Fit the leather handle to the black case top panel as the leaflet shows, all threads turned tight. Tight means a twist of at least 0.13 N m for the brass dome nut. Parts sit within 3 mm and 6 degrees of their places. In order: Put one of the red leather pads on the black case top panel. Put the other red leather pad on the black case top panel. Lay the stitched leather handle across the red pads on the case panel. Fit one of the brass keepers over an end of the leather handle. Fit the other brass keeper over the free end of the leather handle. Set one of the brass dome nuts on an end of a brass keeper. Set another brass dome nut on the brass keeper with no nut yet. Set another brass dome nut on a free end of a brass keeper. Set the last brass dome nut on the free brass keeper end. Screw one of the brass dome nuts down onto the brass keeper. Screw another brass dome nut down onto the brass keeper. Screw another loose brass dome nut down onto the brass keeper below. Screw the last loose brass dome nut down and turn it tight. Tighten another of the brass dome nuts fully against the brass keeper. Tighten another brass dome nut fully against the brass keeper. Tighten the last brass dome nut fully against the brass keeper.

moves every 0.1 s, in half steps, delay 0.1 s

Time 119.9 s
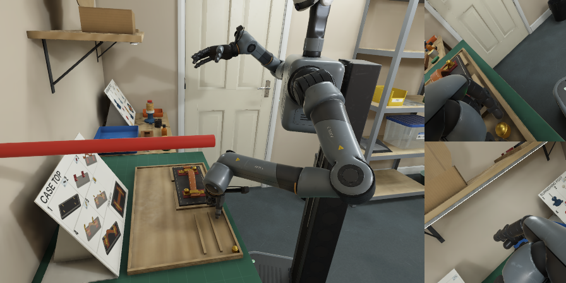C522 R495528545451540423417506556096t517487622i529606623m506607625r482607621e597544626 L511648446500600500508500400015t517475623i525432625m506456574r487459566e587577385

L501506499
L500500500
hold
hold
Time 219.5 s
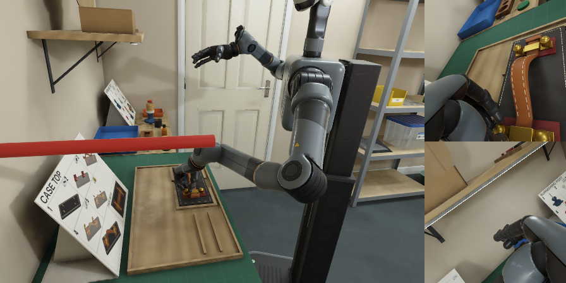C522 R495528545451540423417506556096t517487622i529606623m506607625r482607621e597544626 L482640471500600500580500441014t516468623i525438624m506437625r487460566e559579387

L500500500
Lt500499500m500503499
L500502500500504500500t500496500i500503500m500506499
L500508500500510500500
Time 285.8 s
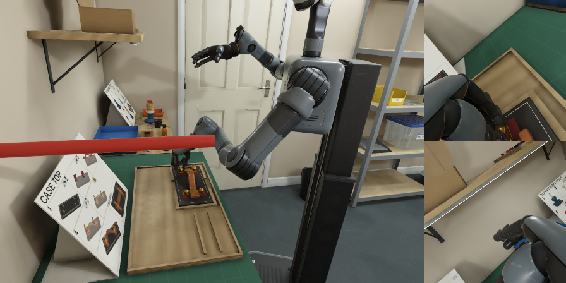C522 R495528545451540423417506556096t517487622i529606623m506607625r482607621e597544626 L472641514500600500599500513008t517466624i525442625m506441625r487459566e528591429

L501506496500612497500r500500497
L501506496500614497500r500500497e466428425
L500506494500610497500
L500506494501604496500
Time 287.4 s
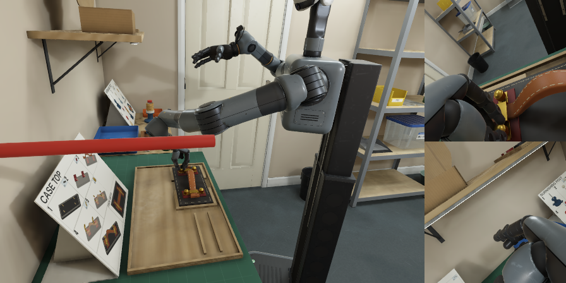C522 R495528545450540423417506556096t517487622i529606623m506607625r482607621e597544626 L472641514500600500408500461007t517464623i525441625m506441625r487459562e504560453

L497500500499574499500
L497500500499544501500
L499500499499518501500i499507498m500505498
Lt500494499r500499499
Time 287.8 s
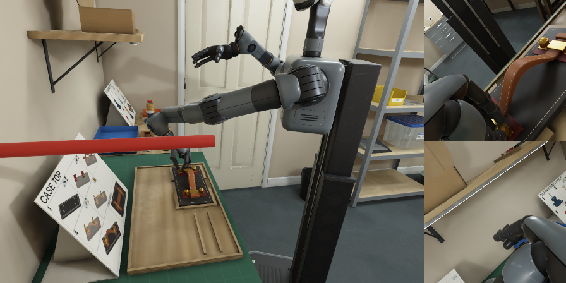C522 R495528546450540423417506556096t517487622i529606623m506607625r482607621e597544626 L472641514500600500400500506007t517464623i525441625m506441625r487459562e506559465

Lt500493498m500506497
Lm500505497
L497498500500496500500t500497499i500503499m500502499
L499494499500492500500t500501500i500499500m500499500r500501501
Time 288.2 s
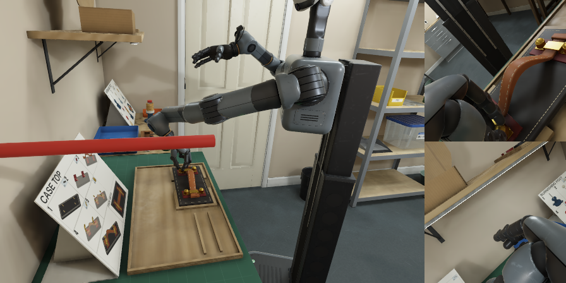C522 R495528545450540423417506556096t517487622i529606623m506607625r482607621e597544626 L472641514500600500400500506006t517463623i525441625m506441625r487459561e506559465

L499494499500472500500t500502500i500499500
L499500499500448500500t500503500i500498500m500498500e489498441
L501504499501422501500t500503500i500497500m500498500
L503504497501400501500t500501500m500498500e493502379
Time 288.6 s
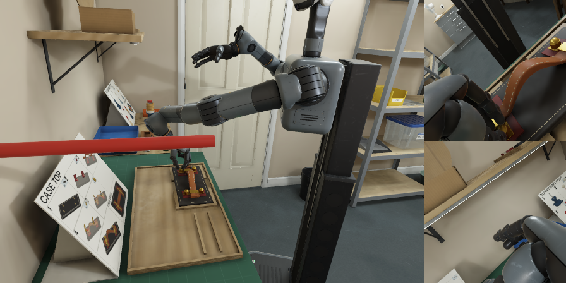C522 R495528546451540423417506556096t517487622i529606623m506607625r482607621e597544626 L471640514500600499403500477009t516465623i525440625m506439625r487459562e503559452

L503502497501388501500
L503500497501386501500
L503500500501396501500e516488397
L503500500501410501500
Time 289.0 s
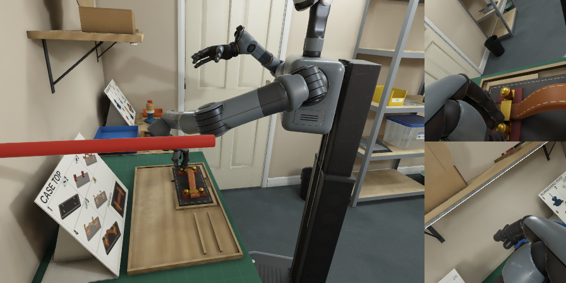C522 R495528545451540423417506556096t517487622i529606623m506607625r482607621e597544626 L471640513499600498451498413012t516466623i525437625m506438625r487460562e505558427

L500502500501418501500
L501502501501424501500e519498450
L503502500501430501500e529526456
L504502501501432501500i500501499
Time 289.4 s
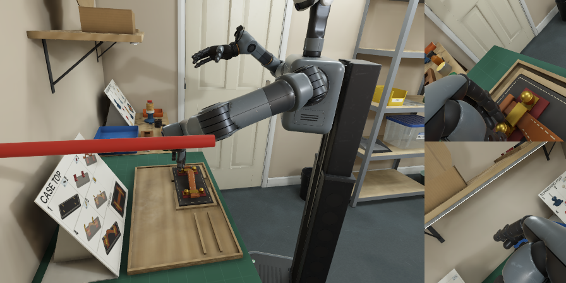C522 R495528546451540423417506556096t517487622i529606623m506607625r482607621e597544626 L471640514500600498509498400012t516466623i525437625m506438625r487460562e509558416

L503500503503428503500
L503502503502414504500i500501500
L503502503500400503500
L500500503499390504500t500501500i500499500r500500501
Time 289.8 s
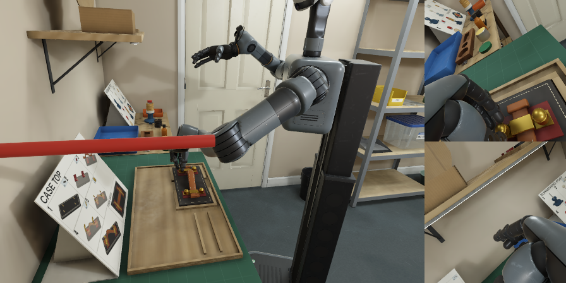C522 R495528545451540423417506556096t517487622i529606623m506607625r482607621e597544626 L472640514501600499564499423012t516466623i525438625m506438625r487460562e520575413

L500498503499386504500e542584564
L500498503499384504500
L500500503497386503500r500500502
L500500503497402503500t500501501i500501500r500500503e516538597
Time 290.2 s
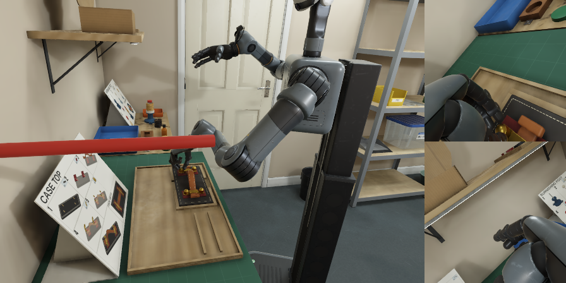C522 R495528545451540423417506556096t517487622i529606623m506607625r482607621e597544626 L472640514501600501600499499013t516467623i525437625m506438625r487460563e529591430

L501498501497426503500r500500503
L500498500496456502500m500501499r500500502
L503500500497484500500
Lr500500501
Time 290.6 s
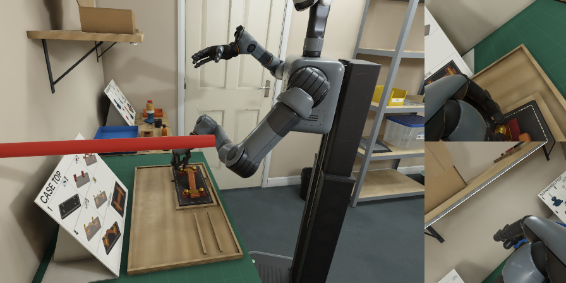C522 R495528546450540423417506556096t517487622i529606623m506607625r482607621e597544626 L472640514500600500590500544013t516468624i525438625m506438625r487460566e530594441

hold
Lt501498500i500502500m500501500
L500504500500504500500t501494500i500505500m500504500
L499508499500510500500i500505500
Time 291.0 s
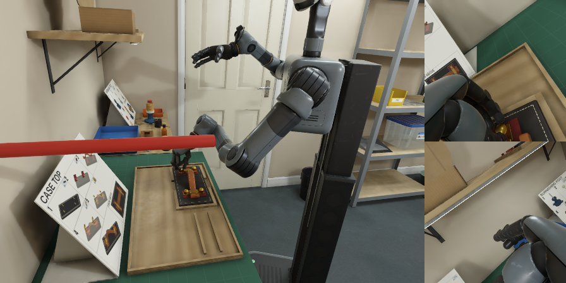C522 R495528545450540423417506556096t517487622i529606623m506607625r482607621e597544626 L472640514500600500590500544011t517467624i525439625m506439624r487460567e530594441

L499506499500528500500t500494500i500501500m500504500
L501504499499550499500t500495498i500502499m500501499
L500506497500578497500t501492497i500503499m500502499r500500498e483472421
L500508497500600497500m500503498r500500497
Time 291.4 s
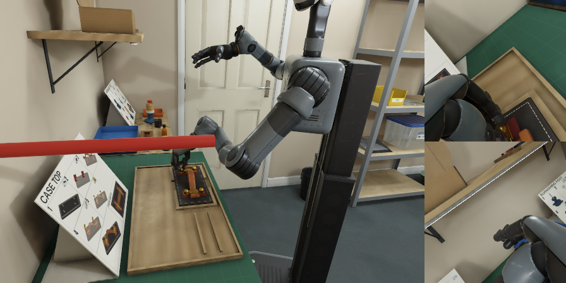C522 R495528545450540423417506556096t517487622i529606623m506607625r482607621e597544626 L472641514500600499599500517007t517464624i525441625m506440625r487460567e528591430

L500506497500612497500e474440405
L498506496500614497500r500500497
L498506496501610496500
L500508497501606496500e445404468
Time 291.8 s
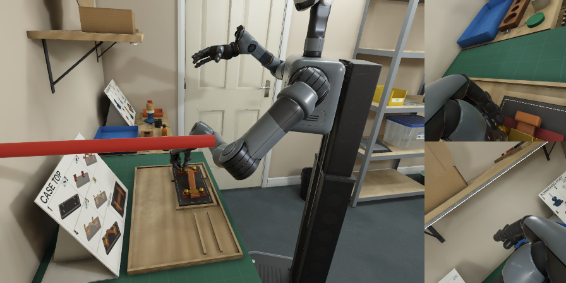C522 R495528545450540423417506556096t517487622i529606623m506607625r482607621e597544626 L472641514500600499578499438007t517464624i525441625m506441624r487460563e521576414

L498508496501594499500
L497506494501580499500
L496506496500570497500
L496506496499566499500
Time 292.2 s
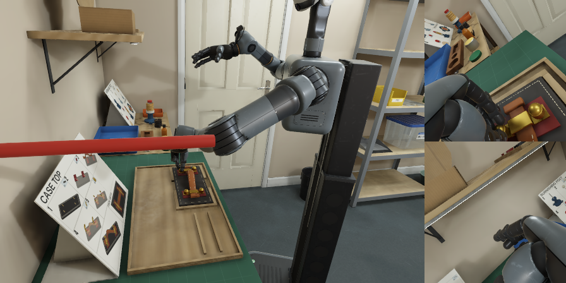C522 R495528545450540423417506556096t517487622i529606624m506607625r482607621e597544626 L472640514500600500522500403007t517464624i525441625m506441624r487460562e508556416

L496506496499566499500e480490539
L496506499499576499500t499494498m500502499e495534544
L497506500500590497500
L497504500500600497500
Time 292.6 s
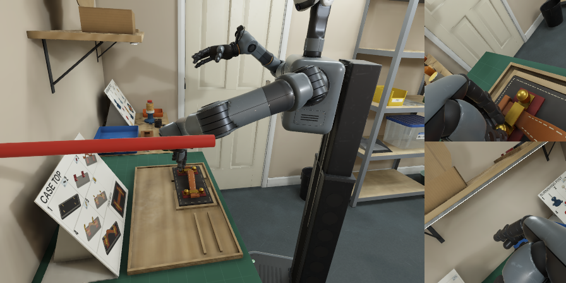C522 R496528545450540423417506556096t517487622i529606623m506607625r482607621e597544626 L472641514499600499468499405007t518464623i525440625m506441624r487460562e505558426

L497504500500608497500
L497504500499614499500
L499502501499614499500i500505498e500494639
L499502501499598499500
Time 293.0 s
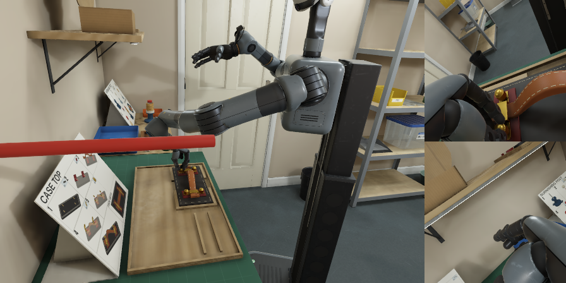C522 R495528545450540423417506556096t517487622i529606623m506607625r482607621e597544626 L471641514500600500409500459007t517463623i525440625m506440624r487460562e504560452

L499502501499578499500e516488597
L500500500500548500500
L499500499500520500500
Lm500504499r500499499
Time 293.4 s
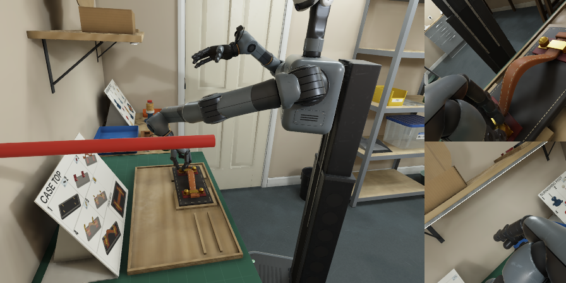C522 R495528546450540423417506556096t517487622i529606623m506607625r482607621e597544626 L472641514500600500400500506007t517463623i525440625m506440624r487460562e505558465

hold
hold
L500498500499496501500t500498499i500502499m500502499
L500494500499492501500t500501500i500499500m500499500r500501501
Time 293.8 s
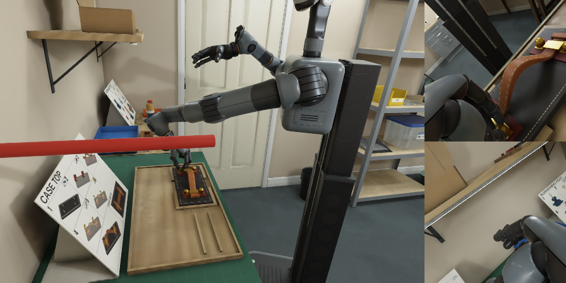C522 R495528545450540423417506556096t517487622i529606623m506607625r482607621e597544626 L472641514500600500400500506006t516463623i525441625m506440625r487459561e505558465

L499494499500476500500t500502500i500498500
L500500497500456500500t500503501i500497501m500497500
L501502499500430500500t500504501m500499500r500500502e487500423
L501502499501410501500i500499500r500500503
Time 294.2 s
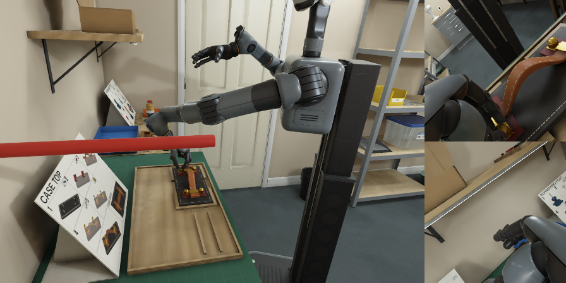C522 R495528546451540423417506556096t517487622i529606623m506607625r482607621e597544626 L471640514500600499402499481010t516465623i525439625m506438625r487460562e503558454

L503500497501398501500
L503500497501396501500e506494385
L501500499503398500500t500501500
L501502499501402501500e512476413
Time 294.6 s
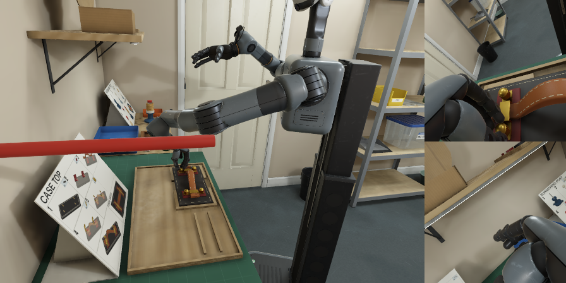C522 R495528545451540423417506556096t517487622i529606623m506607625r482607621e597544626 L471640514500600498442498418012t516467624i525438625m506438625r487460565e504557430

L501502499501412501500
L500500500503426503500
L501502499501436501500e517502458
L503502500501440501500
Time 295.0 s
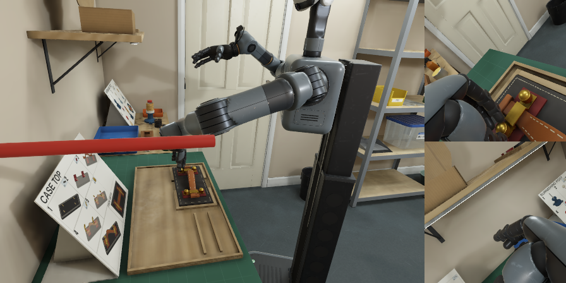C522 R495528545451540423417506556096t517487622i529606623m506607625r482607621e597544626 L471640514500600499501499400013t516468624i525438625m506439625r487460565e507553418

L504502501501436501500e537556466
L503500503500428503500
L501500501500418503500
L500500503500406503500
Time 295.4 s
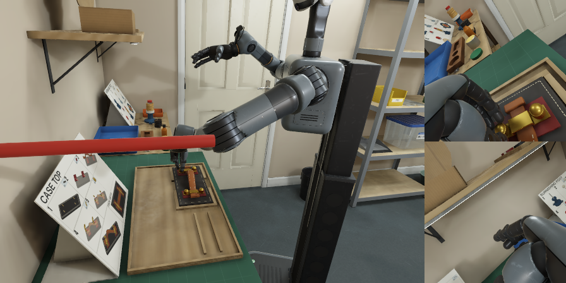C522 R495528545451540423417506556096t517487622i529606623m506607625r482607621e597544626 L472640514501600499551499414013t516468624i525438625m506439625r487460565e516568412

L500500503499398504500r500500501
L500500503499396504500e537578554
L499500501499394504500r500500501
L499500501497394503500
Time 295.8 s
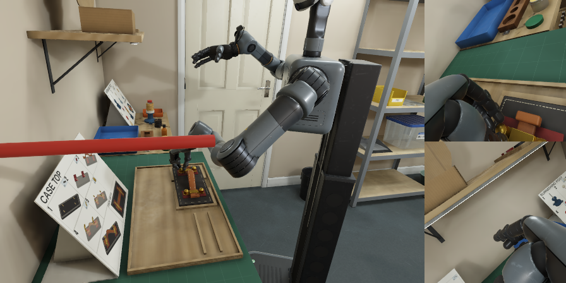C522 R495528545451540423417506556096t517487622i529606623m506607625r482607621e597544626 L472640514501600501596499473013t516468624i525438625m506439625r487460566e525585423

L500500503497402503500r500500501e515544593
L503500503497422503500
L501498501496446502500
L501500499497474500500
